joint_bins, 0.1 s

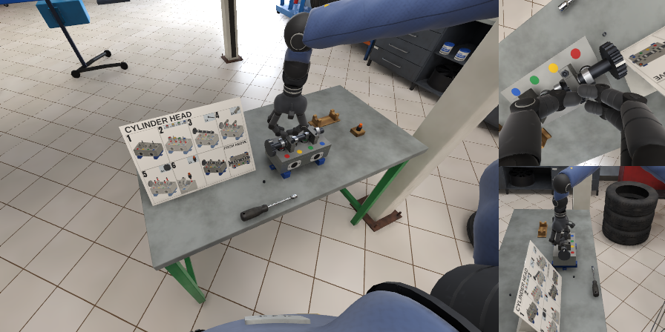R joints 112 44 -122 107 -69 10 83, 742 -292 973, 0 1 -100, 37 93 1, 0, tips 0 -12 159, 15 2 157, -15 16 161. Torso joints 728. Base. Head -12 49. Camera 133 -23 1540, 64 -13 -76, -21 -98 0

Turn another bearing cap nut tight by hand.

128 129 128 128 128 128 127 24 128 126 128 128 132 129 128 128 128 128 128 128 128 128 128
